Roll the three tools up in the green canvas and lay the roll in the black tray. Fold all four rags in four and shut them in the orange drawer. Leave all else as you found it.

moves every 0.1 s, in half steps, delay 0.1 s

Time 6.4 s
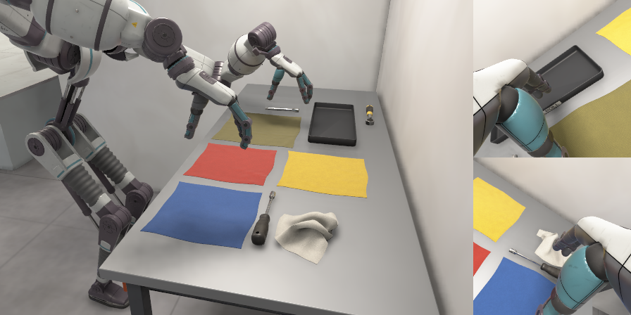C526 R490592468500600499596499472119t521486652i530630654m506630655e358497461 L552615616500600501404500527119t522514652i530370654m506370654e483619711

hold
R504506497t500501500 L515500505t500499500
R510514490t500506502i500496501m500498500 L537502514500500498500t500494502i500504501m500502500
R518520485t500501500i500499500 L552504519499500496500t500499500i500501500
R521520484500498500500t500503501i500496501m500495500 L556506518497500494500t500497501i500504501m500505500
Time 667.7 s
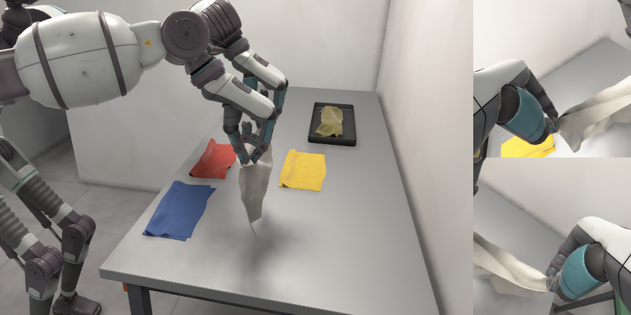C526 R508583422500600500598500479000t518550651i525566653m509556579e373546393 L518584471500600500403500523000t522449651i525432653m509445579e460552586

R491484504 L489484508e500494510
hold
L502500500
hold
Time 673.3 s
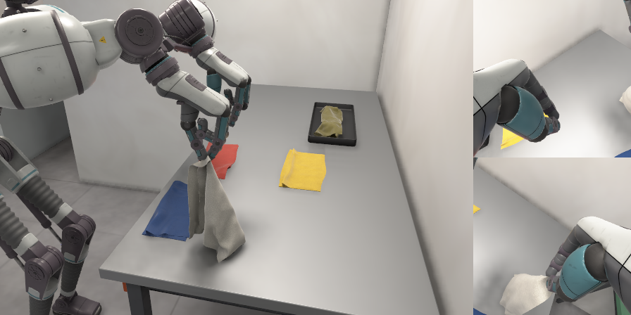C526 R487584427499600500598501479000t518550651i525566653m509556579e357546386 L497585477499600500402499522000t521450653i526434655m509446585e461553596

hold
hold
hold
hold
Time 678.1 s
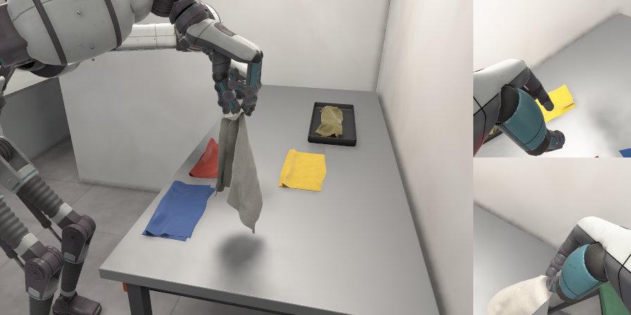C526 R504562435508600497594492468000t518550651i525566653m509556579e374536395 L503589508500600500402500522025t521474653i522410655m509446592e459558626

R547496522499506496500 L503504514
R548496520497506496500 L504504513
R549496522498506498500 L504504511
R549496522497506496500 L504504511
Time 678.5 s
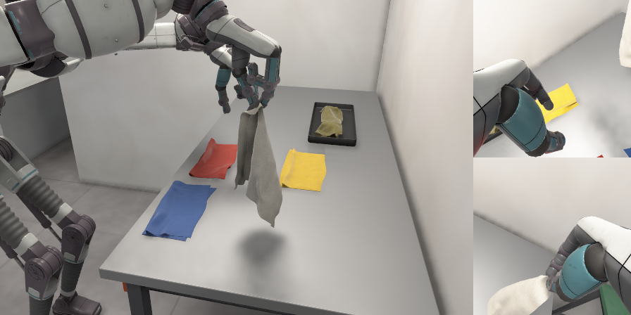C526 R514560439509599496593490464000t518550651i525566653m509556579e382534401 L504590511500600500402500522027t521475653i522409655m509446592e458559629

R549496522e541492533 L502502512
R547498522499504496500e539490534 L502502510
R545496522499506496500e537490534 L501502508
R544498520499506496500 L501504508
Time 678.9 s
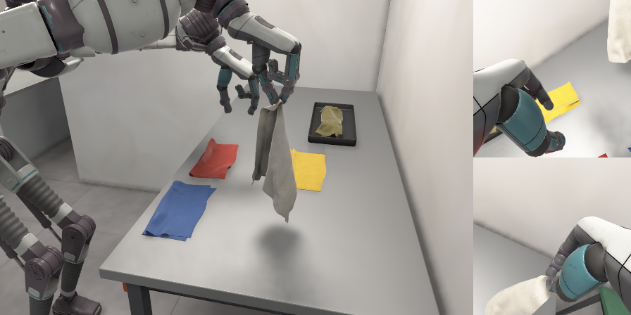C526 R524559443511599495591488461000t518550651i525566653m509556579e391532408 L504590513500600500402500522027t521475653i522409655m509446592e457559631

R544498518497506496500 L503502508
R542502519497506496500 L503504506
R538502521 L503502504
R538500519499504496500 L501502504
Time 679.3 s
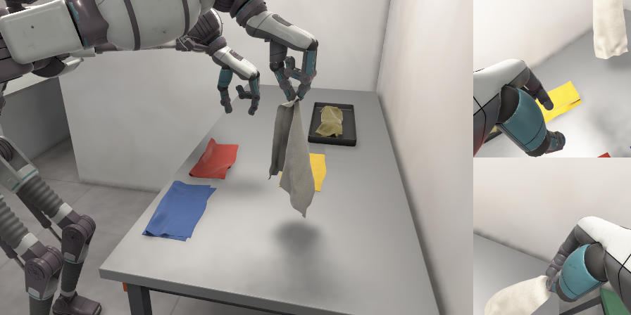C526 R533559447512599494589486457000t518550651i525566653m509556579e399532416 L505591515500600500402500522027t521475653i522409655m509446592e457560632

R538498517497506496500 L500502502
R538500519497506496500
R538502521497504496500e529494537
R538502519499504496500e527494536
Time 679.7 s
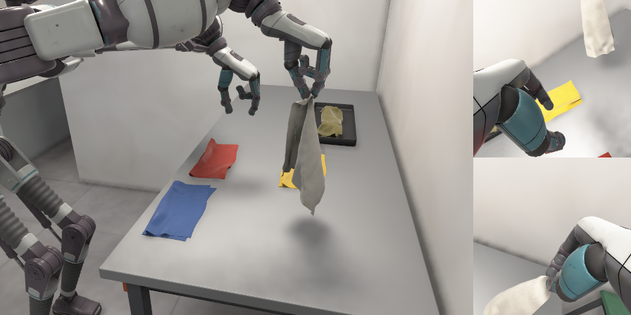C526 R541559451513599492587485454000t518550651i525566653m509556579e406532423 L505591515500600500402500522027t521475653i522409655m509446592e457560633

R538500519499506496500
R538500519497506496500
R536504520497504496500
R536504520497504496500
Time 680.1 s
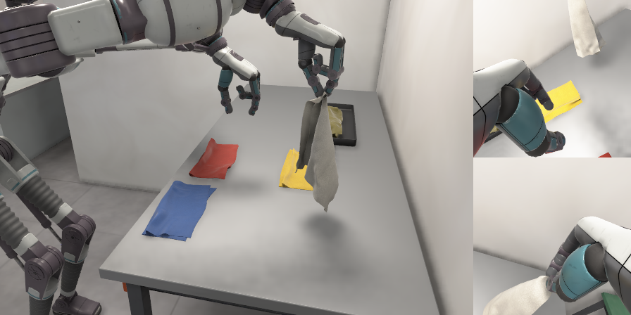C526 R549559455515598491585483451000t518550651i525566653m509556579e412531432 L505591515500600500402500522027t521475653i522409655m509446592e457560633

R538502519499506496500
R538504519
R536504520498504498500
R536504520497506496500
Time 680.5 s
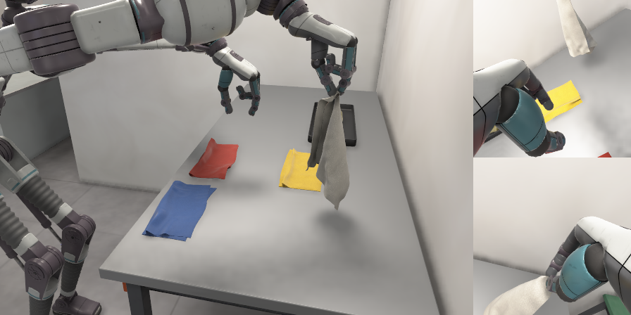C526 R557560459516598490583481448000t518550651i525566653m509556579e418532441 L505592515500600500402500522027t521475653i522409655m509446592e457560633

R534504520497506496500
R521502512
R507500505
hold
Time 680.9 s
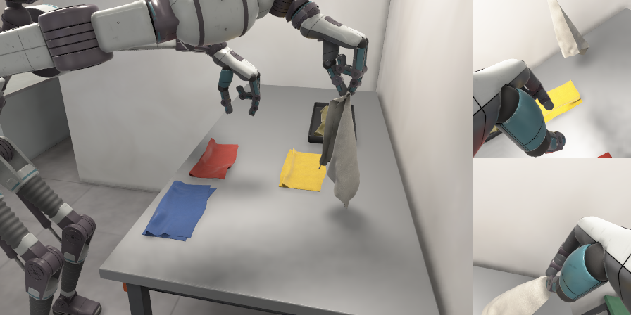C526 R564561463517598489582480446000t519550652i525566653m509556579e423533451 L505592515500600500402500522027t521475653i522409655m509446592e457560633

hold
hold
hold
hold
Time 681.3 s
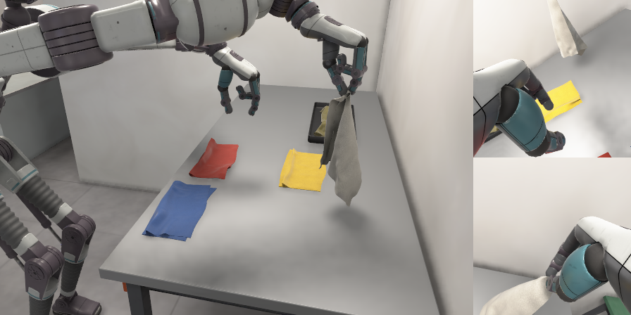C526 R563561463517598488582479446000t519550652i525566653m509556579e423533450 L505591515500600500402500522027t521475653i522409655m509446592e457560633

hold
hold
hold
hold
